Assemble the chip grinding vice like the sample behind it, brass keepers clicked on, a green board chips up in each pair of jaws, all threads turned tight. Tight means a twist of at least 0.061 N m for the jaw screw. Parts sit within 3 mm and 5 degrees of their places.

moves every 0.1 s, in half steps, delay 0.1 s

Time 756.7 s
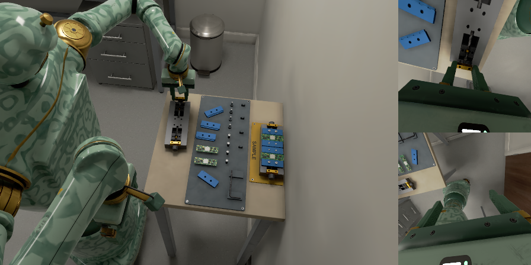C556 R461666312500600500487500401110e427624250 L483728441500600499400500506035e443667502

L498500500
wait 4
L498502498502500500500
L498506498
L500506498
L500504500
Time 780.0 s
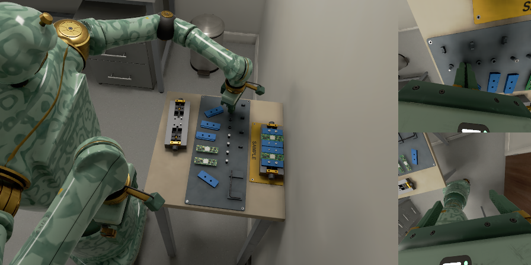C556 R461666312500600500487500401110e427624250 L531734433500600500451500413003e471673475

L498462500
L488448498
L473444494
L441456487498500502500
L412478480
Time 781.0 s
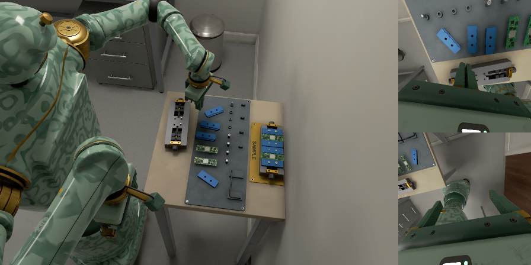C556 R461666312500600500487500401110e427624250 L495721425501600500451500413003e461665490

L404506479
L431514485
L461520492
L483518495
L494512499
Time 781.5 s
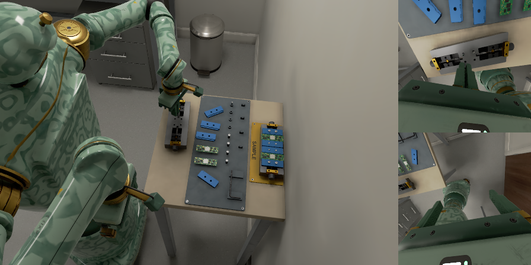C556 R461666312500600500487500401110e427624250 L479724422500600500451500413003e459666492

L498508500
L500504500
L500502500
hold
hold
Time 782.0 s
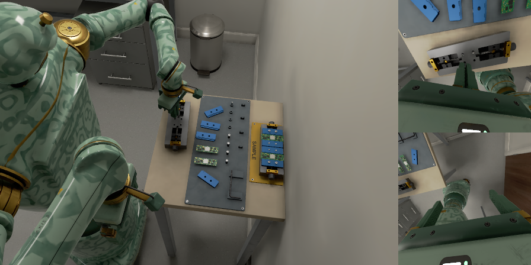C556 R461666312500600500487500401110e427624250 L479726422500600500451500413003e459667492

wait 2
L500502500
L498506500
L498508500
L498508502
L498508502
L498506500
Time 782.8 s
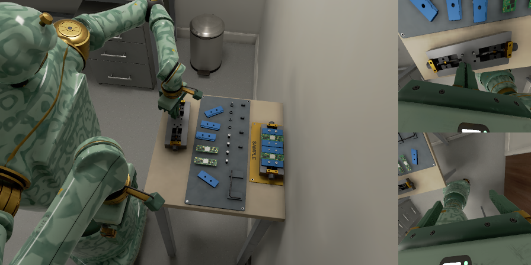C556 R461666312500600500487500401110e427624250 L479728422500600500451500413003e458668492

L500504500
L500504500
L500504500
L498504500
L498506500
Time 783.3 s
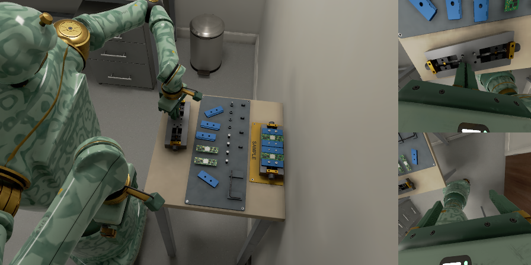C556 R461666312500600500487500401110e427624250 L479729422500600500451500413003e458669492

L498508500
L498508500
L498508500
hold
hold
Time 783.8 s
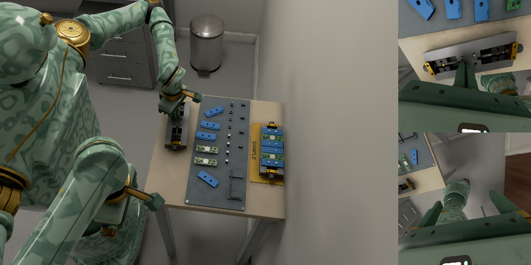C556 R461666312500600500487500401110e427624250 L479731422500600500451500413003e458670491

L500502500500500500510
L500502500500500500509
hold
hold
L500498502
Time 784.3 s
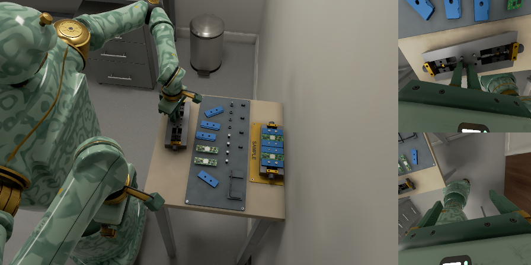C556 R461666312500600500487500401110e427624250 L479732422500600500451500413012e458670491

L500490502
L500480500
L506470501
L519464507
L546472517
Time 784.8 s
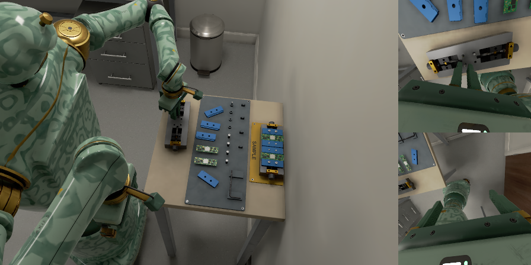C556 R461666312500600500487500401110e427624250 L481726423500600500451500413012e459667492

L569484527
L584494533
L591498537
L593498537
L592500535
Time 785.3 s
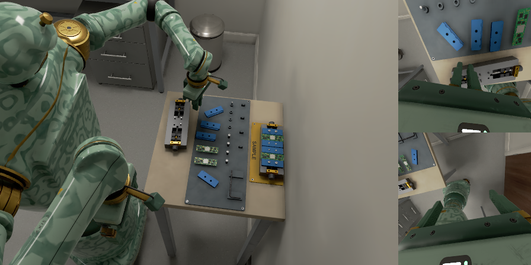C556 R461666312500600500487500401110e427624250 L504723431499600499451499413012e461666490

L594500535
L592502535
L586504534
L574508530
L551514520
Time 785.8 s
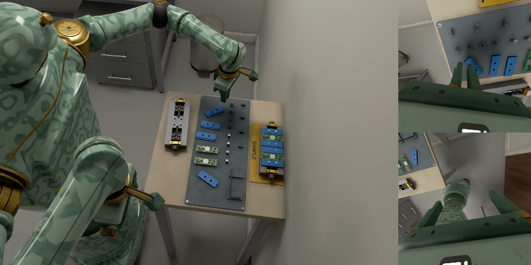C556 R461666312500600500487500401110e427624250 L528724440499600499451499413012e468668482

L529518511
L512516504
L502512500
L500508500
hold
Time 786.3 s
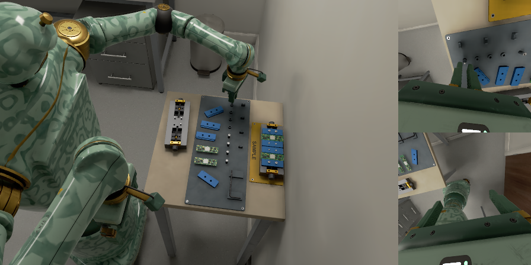C556 R461666312500600500487500401110e427624250 L532728441500600499451499413012e469670480

hold
L498500500
hold
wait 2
L498510500
L498522500502500500500
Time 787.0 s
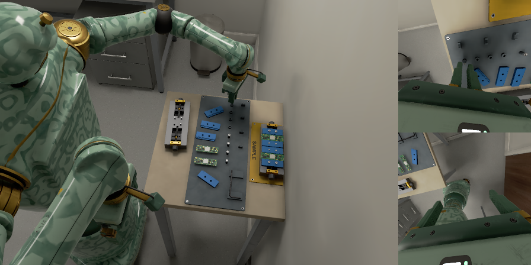C556 R461666312500600500487500401110e427624250 L532729441500600499451499413012e469670480

L500524500
L500520500
L498512502
L498504502
hold
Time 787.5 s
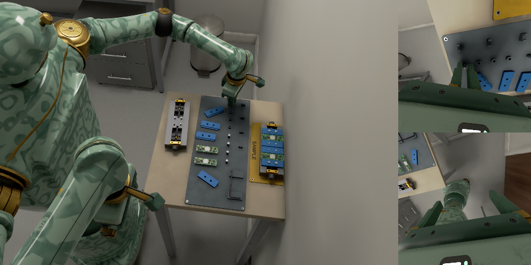C556 R461666312500600500487500401110e427624250 L532734442500600500451500413012e469673479

hold
L500498500500500500488
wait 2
L498500500
L498490500
L500474500
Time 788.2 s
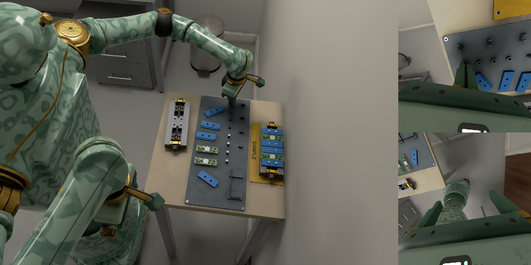C556 R461666312500600500487500401110e427624250 L532734441500600500451500413003e469672479

L496458497
L489444494
L468448485
L440464470
L421482459
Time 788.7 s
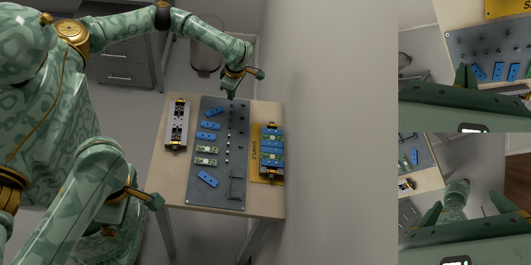C556 R461666312500600500487500401110e427624250 L527722439500600500451501413003e467667483

L410494453
L406500453498500502500
L404500452
L402500452
L405500450
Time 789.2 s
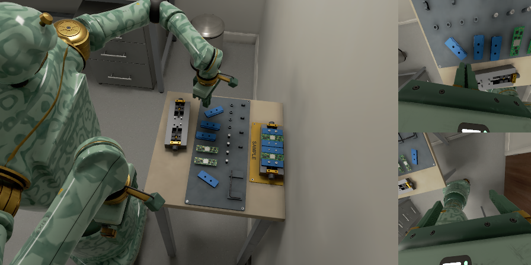C556 R461666312500600500487500401110e427624250 L502721427501600500451501413003e462665489

L410502453
L416504456
L433510465
L455516477
L478518488
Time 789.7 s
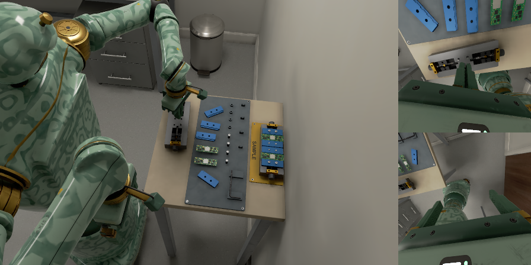C556 R461666312500600500487500401110e427624250 L480723416500600501451501413003e464666487

L492514497498500502500
L496510499
L500506500
hold
hold
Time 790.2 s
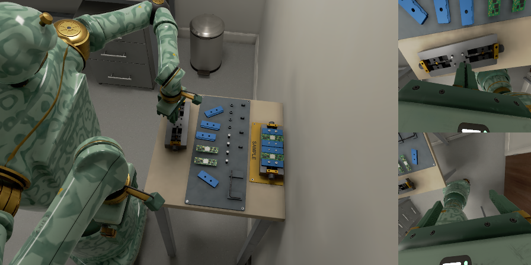C556 R461666312500600500487500401110e427624250 L479726416499600500451499413003e464668487

L498500500
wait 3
L500502500
L498506502
L496508501
L498508502
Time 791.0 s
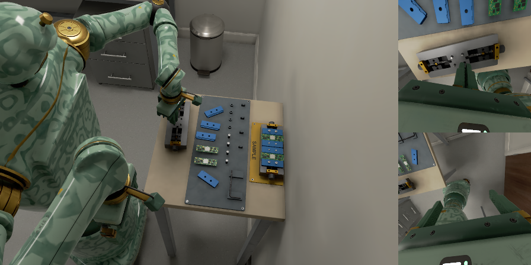C556 R461666312500600500487500401110e427624250 L478727416499600500451499413003e463668487

L500508500
L500506500
L498504500
L498504500
L498504500
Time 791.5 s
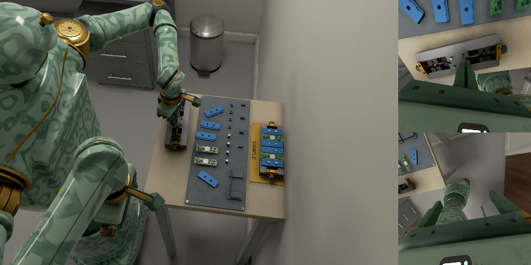C556 R461666312500600500487500401110e427624250 L478729416500600500451499413003e463669487

L498506500
L498510500
L498510502
L498508502
L498506500
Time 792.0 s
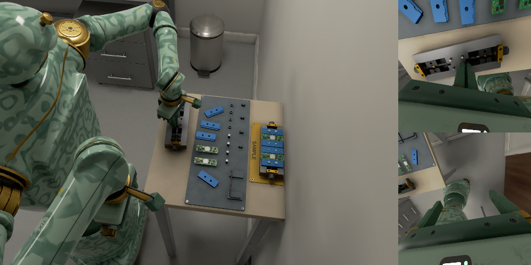C556 R461666312500600500487500401110e427624250 L479731416500600499451499413003e463671487

L498506500502500500500
hold
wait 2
L500500500
hold
hold
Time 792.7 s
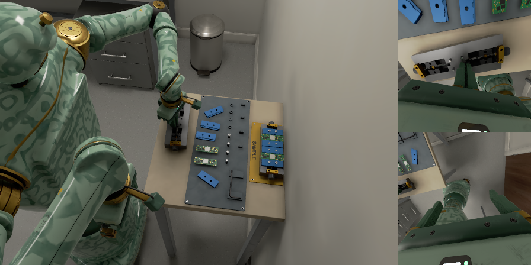C556 R461666312500600500487500401110e427624250 L479731415499600500451500413003e463671486

hold
L500500500500500500510
L500500500500500500509
hold
hold
L498494502
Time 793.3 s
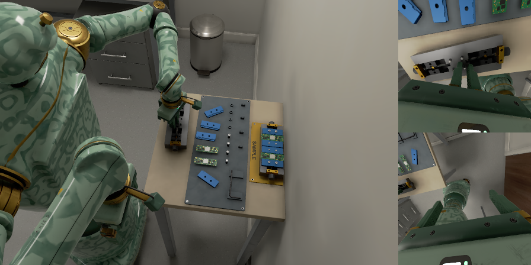C556 R461666312500600500487500401110e427624250 L479732415499600500451500413012e464671486

L498488502
L500480498
L503474492
L509474483500504500540
L517478468500516500540
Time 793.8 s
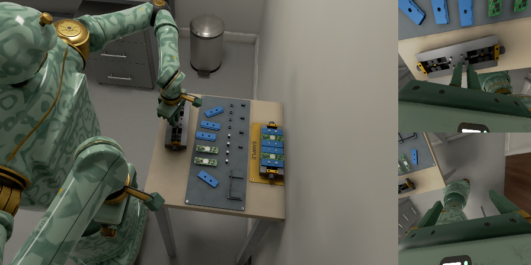C556 R461666312500600500487500401110e427624250 L479726414500600500450500413030e465668485

L526486451500534500540
L536494439498552500523
L541498432498568500500
L540500429500578500500
L537500433500582498500
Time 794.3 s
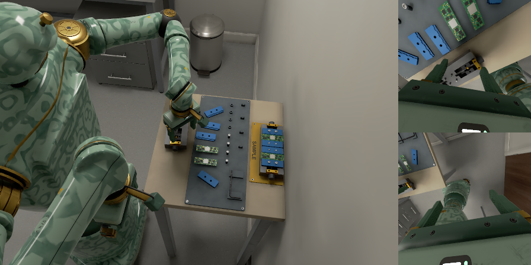C556 R461666312500600499487499401110e427624250 L489724397499600500413499451075e476670469

L537500435498582498500e523528433
L539500435500582500500e519530430
L539500433500584500500
L539500431498580498500
L539502431498574498500
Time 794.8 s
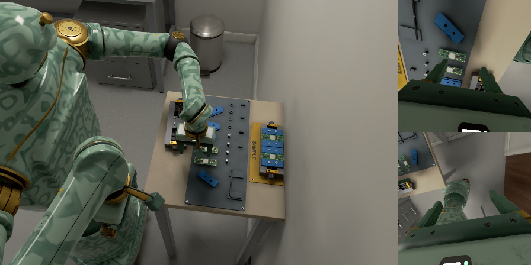C556 R461666312500600499487499401110e427624250 L500724379499600500404499527075e482677449

L538502437500562498500
L531506446500544498500
L525512457498528498500
L516518474498512498500
L510520485
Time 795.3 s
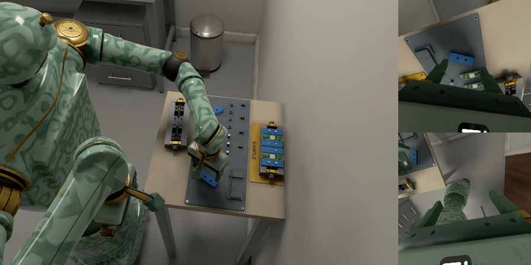C556 R461666312500600500487500401110e427624250 L507727365500600501420499560075e482680433

L505516495
L500512498
L500506500500500500500
L500502500e496510499
hold
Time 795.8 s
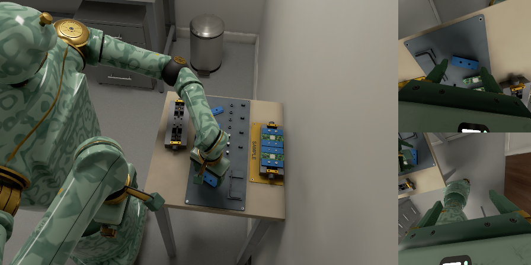C556 R461666312500600500487500401110e427624250 L508730364500600500420500560075e481683432

L498500502
hold
hold
hold
L498514502
L497528504
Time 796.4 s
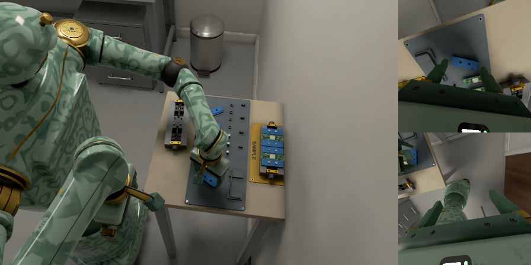C556 R461666312500600500487500401110e427624250 L508731364500600500420500560075e481684432

L499530504500502500500
L500524502
L498514500
L498504500498500500489
hold
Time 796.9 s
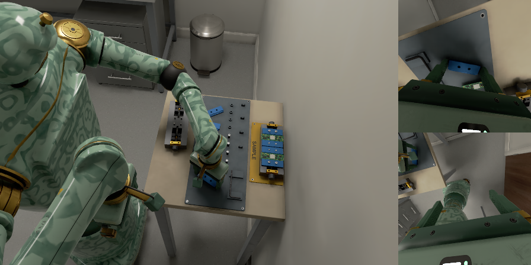C556 R461666312500600500487500401110e427624250 L508737365500600500421500561075e479687432

hold
hold
hold
hold
hold
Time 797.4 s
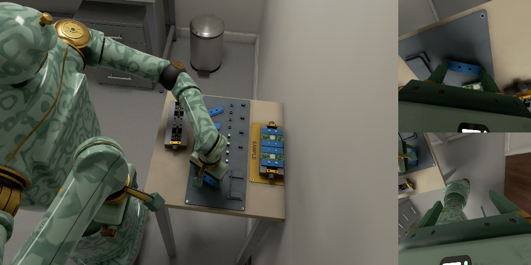C556 R461666312500600500487500401110e427624250 L508737365500600499421500561069e479687432

hold
L500496500
L500482500
L500462502
L497444506500498500500
L492436515500496500500
L479450541502490500500
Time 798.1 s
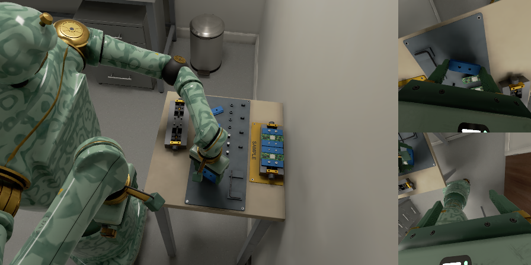C556 R461666312500600500487500401110e427624250 L507725366500600499420501559069e482680435

L465470567502480500500
L456486588500472502500
L452496598500466502500
L450500599502462502500
L450500597502462502500e464492598
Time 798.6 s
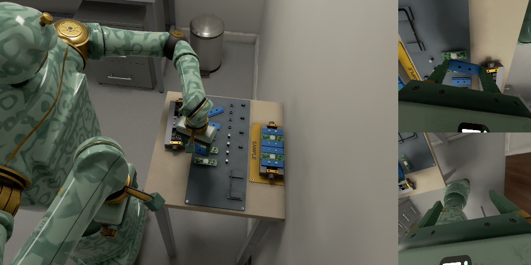C556 R461666312500600500487500401110e427624250 L496722389501600500407501536069e479675460

L450500597500464502500
L452500598500466502500
L453502594502470502500
L457506582502478502500
L471514558502488502500
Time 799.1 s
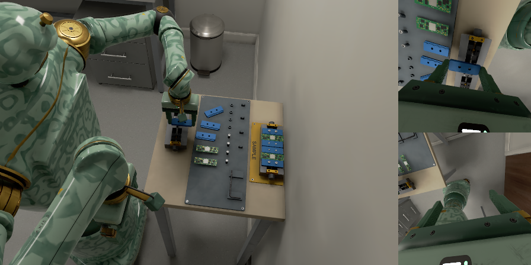C556 R461666312500600500487500401110e427624250 L484722414500600499400500508069e464672485

L483520534
L494516515
L497512506
L500506502
L498504500
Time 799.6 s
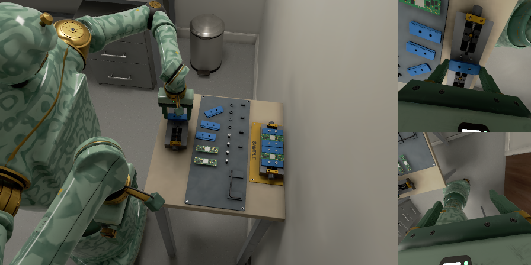C556 R461666312500600500487500401110e427624250 L482726419500600500400500506069e460674489

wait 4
L500500500
hold
hold
hold
L500498502500500498500
L501500506
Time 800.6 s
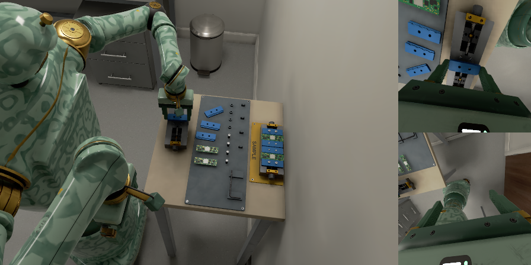C556 R461666312500600500487500401110e427624250 L482727419500600500400500506069e460674489

L500502510
L500504510502500500500
L501504508
L499504506
L499504504
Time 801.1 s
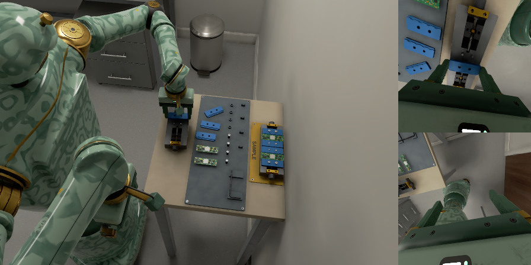C556 R461666312500600500487500401110e427624250 L482728422500600501400500506069e459674490

L500504502
L500504500
L500504500
L500504500
L498504502
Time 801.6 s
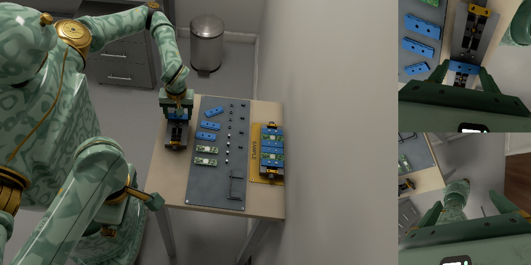C556 R461666312500600500487500401110e427624250 L482729422500600501400500506069e458675490

L498504502
L500506500
L500508500
L500506500
L500504500
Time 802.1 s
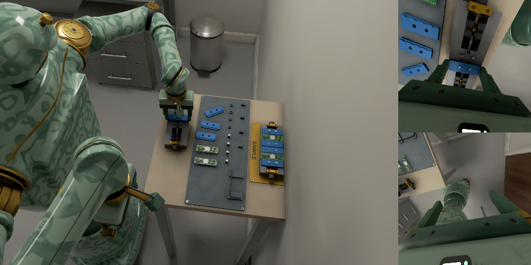C556 R461666312500600500487500401110e427624250 L482731422500600501400500506069e458676490

hold
hold
L500500500
hold
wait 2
L500500500500500500510
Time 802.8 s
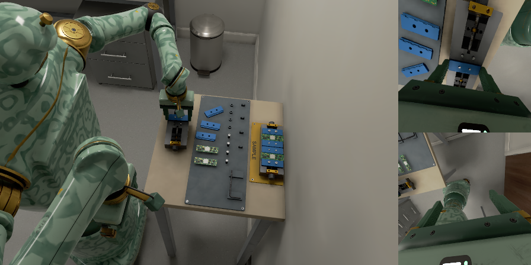C556 R461666312500600500487500401110e427624250 L482731422500600501400500506069e458676490

L500500500500500500505
hold
hold
hold
hold
hold
